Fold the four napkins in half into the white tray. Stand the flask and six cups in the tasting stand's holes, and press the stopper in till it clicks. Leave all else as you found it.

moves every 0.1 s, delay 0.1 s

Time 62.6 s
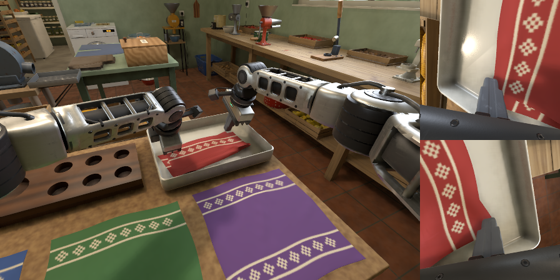C535 R513592397477593530467463587000e559539317 L466594373480586547534551421000e432538292 E488535

R491502503
R493503502
R496505501
R498506502500501500500
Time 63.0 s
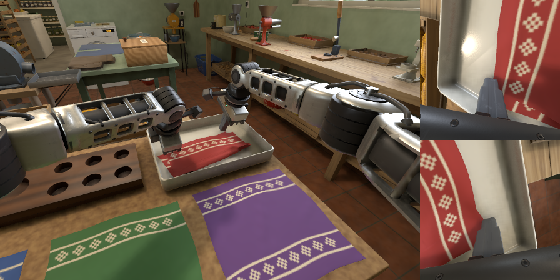C535 R509592398477593530467463587000e554539317 L466594373481586547534551421000e432538292 E488535

R498505502
R499503501
hold
hold
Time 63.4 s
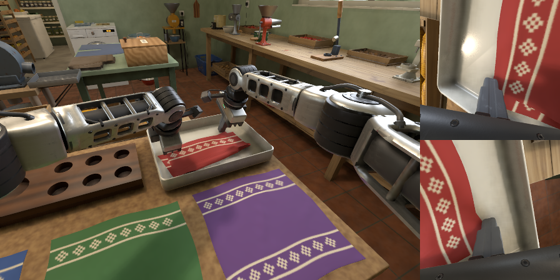C535 R508594398477593530468463587000e553540317 L466594373481586547534551421000e432538292 E488535

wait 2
R500502501
hold
R499502501
R499503501
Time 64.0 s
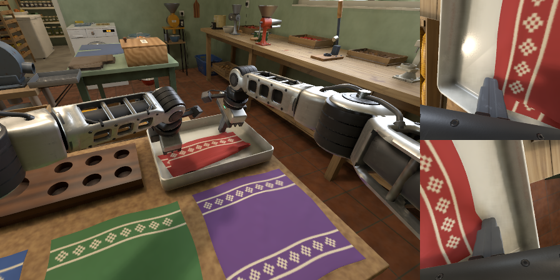C535 R509594398477592531468463587000e553540317 L466594373481586547534551421000e432538292 E488535

hold
hold
R499504500
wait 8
R500504500
R501504500
R502504500
R503504500
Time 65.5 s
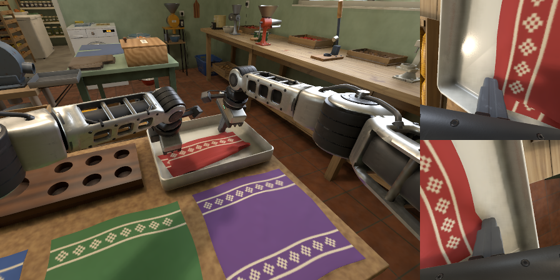C535 R508594398477592531468463587000e552540317 L466594373481586547534551421000e432538292 E488535

R505504500
R505504499
R505505499
R505505500
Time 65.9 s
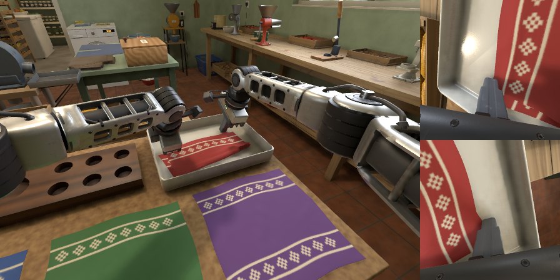C535 R510594398477592531468463587000e554540317 L466594373481586547534551421000e432538292 E488535

R506505500
R506505499
R506506499
R505506499
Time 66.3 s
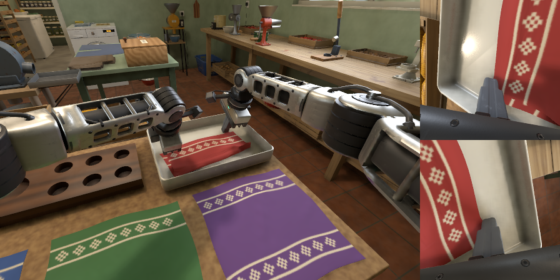C535 R512594398477592531468463587000e556540317 L466594373481586547534551421000e432538292 E488535

R506506499
R507506499
R506506500
R505506500
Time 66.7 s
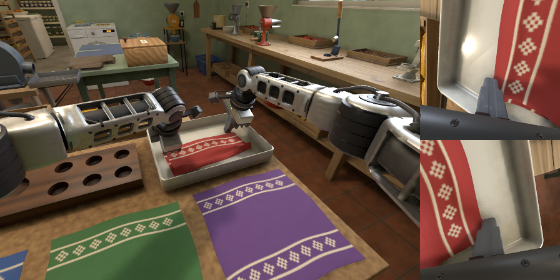C535 R514594398477592531468463587000e559540317 L466594373481586547534551421000e432538292 E488535

R505506499
hold
R503507500
hold
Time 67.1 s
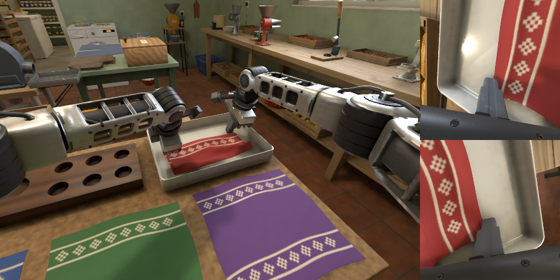C535 R515594398477592531468463587000e560541316 L466594373481586547534551421000e432538292 E488535

hold
hold
R501501499 L499501499
R502494498 L500495498
R503486494499500499500 L503487496498500499500
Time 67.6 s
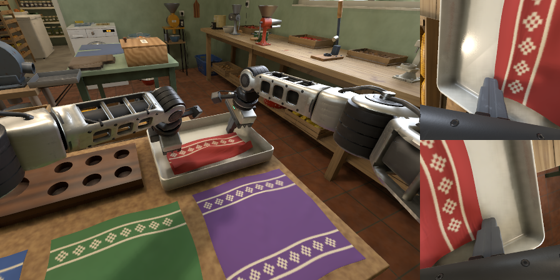C535 R515594397477593530468463587000e561540316 L466594373480587546534550420000e431538292 E488535

R504479489 L506481492497500499500
R506481484499500498500 L509481489496500499500
R507484480499499496500 L512484486494500498500
R508486478499499495500 L514485485493501497500
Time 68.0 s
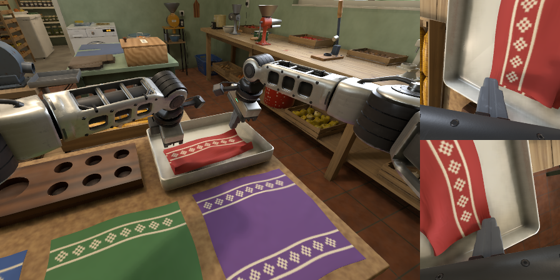C535 R518586392480593530467465588000e567537315 L469586369482589542535546418000e431534292 E488535

R508486478499500496500 L514485484493501497500
R508485478499500496500 L514485484493500497500
R507486479499500496500e517488493 L514486485493500498500
R506489483499500497500 L511489488494500498500
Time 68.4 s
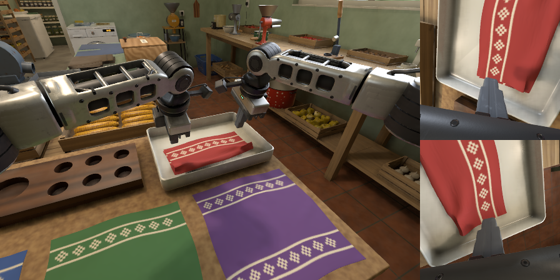C535 R521579382486595529464468588000e576533313 L475579362487594532536535414000e433531292 E488535

R504492487499500498500 L508492491496500498500
R502496493
hold
L500501500
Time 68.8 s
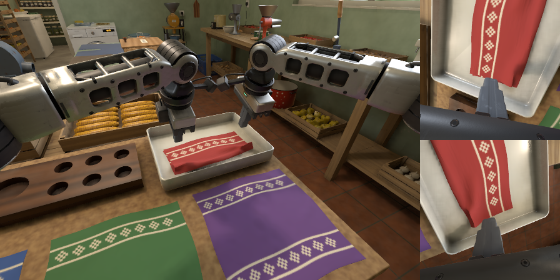C535 R523576377488595528463469588000e581530311 L478576359488595528537530412000e434529292 E488535

hold
R500501499499499500538 L501500499499500500538
R503501493497499499500 L504501493498500500500
R508502486496500498500 L508502486497500499500
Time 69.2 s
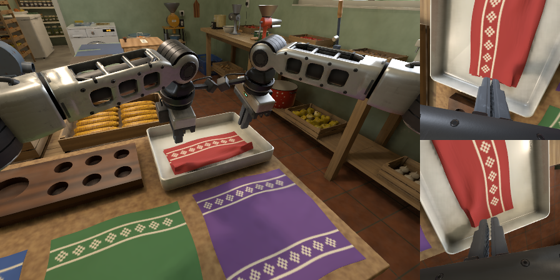C535 R523577377488596527462471588021e581530311 L479577358488596527537529412018e434529292 E488535

R513502478494500497500 L513503478494499497500e497499499
R517503471492500497500 L517503472492499496500
R519503466491500496500 L520503468491500496500
R521504464491500496500 L521504465491500496500
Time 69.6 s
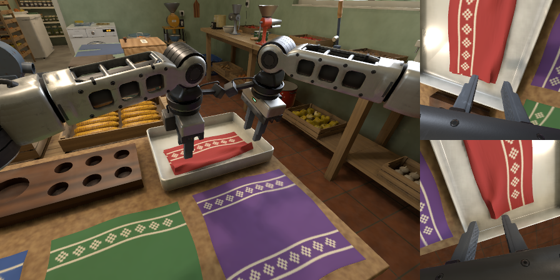C535 R529578366492598517462481590038e586530309 L485578348492598518538519410038e434529292 E488535

R520504463492500497500 L521504463492500497500
R520505462493500497500e523498485 L520504463493500498500
R519504462494500498500 L519505463495500498500e499503500
R519504463496500499500 L519505463496500498500
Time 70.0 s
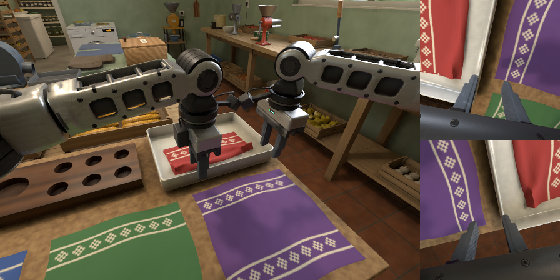C535 R538580350497600507461493592038e595529303 L494580332497600507539508408038e434532292 E488535

R518504463497500499500 L518504463497500499500
R518505464497500498500 L518505464497500499500
R517504466497500499500 L516504467497500499500
R515503469497500499500 L515504470497500499500
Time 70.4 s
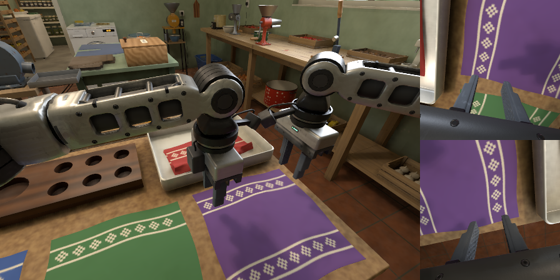C535 R546582334499600502461497592038e606531295 L502582316499600503539503408038e434534292 E488535

R512503476 L512503476498500499500
R508502483498500499500 L508502482
R504501490 L505501491
L502500497499500500500
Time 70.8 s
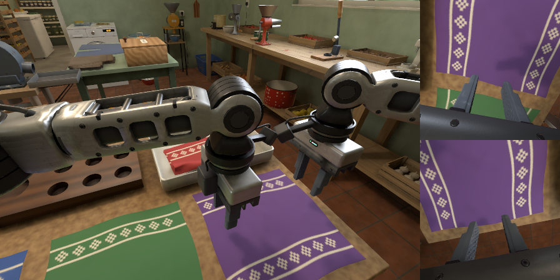C535 R551582324500600500461500592038e612532288 L507583306500600501539501408038e436536293 E488535

L500500500
hold
R500501501 L500501501
R500505500 L500505500
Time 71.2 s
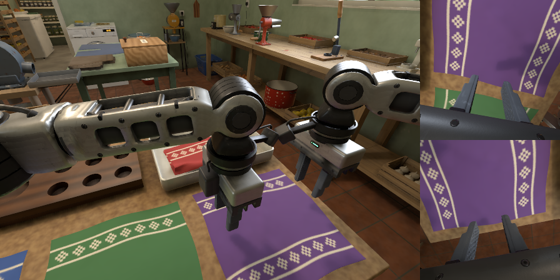C535 R551582324500600499461501592038e613532287 L507583306500600500539500408038e436536293 E488535

R500510500 L500510500
R500514499 L499514500
R500517499 L499516499e496506499
R499518500 L499518499e496507499
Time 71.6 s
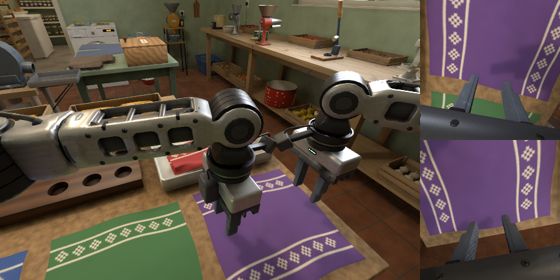C535 R551587324500600499461501592038e613533287 L507588306500600500539500408038e436538293 E488535

R499518500 L500518499e497508499
R500516500500500501500 L500515500500501499500e497508499
R500511500 L500511500e497505499
R500507499 L500507499500500500500
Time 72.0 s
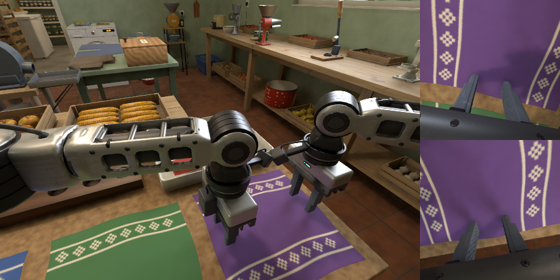C535 R551595324500600499461500592038e613535287 L506595306500600500538500408038e435541292 E488535

L500502500
R500500500
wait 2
R500501500 L500501500
R500503500 L500502500
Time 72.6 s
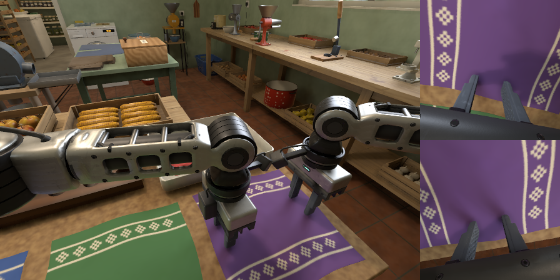C535 R550596323499600499461500592038e613536287 L506596306500600500539500408038e435542292 E488535

R500504500 L500503500
R500504500 L500503500
R500505500 L500503500
L500504500
R500504500
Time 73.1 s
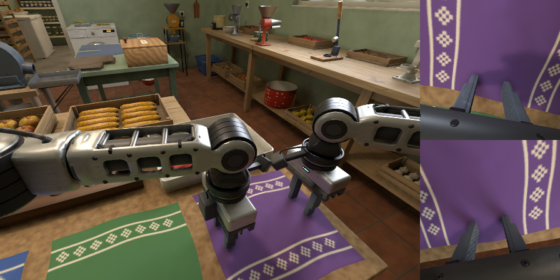C535 R550597324500600500461500592038e613536288 L506597306500600500539500408038e435543292 E488535

hold
hold
R500503500500500500500 L500503500
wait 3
R500504500500500500497 L500503500500500500497
hold
R500503500500500500497 L500503500500500500497
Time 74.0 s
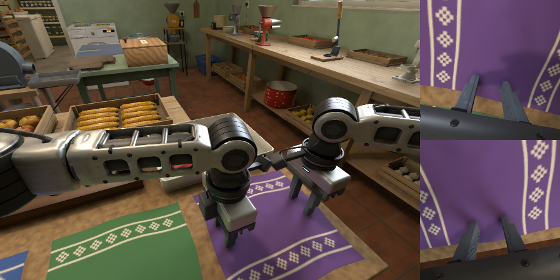C535 R550597324500600500461500592035e613536288 L507597306500600500539500408035e436543292 E488535

hold
R500504500500500500497 L500504500500500500497
hold
R500504500499500501497 L499504501500500500497
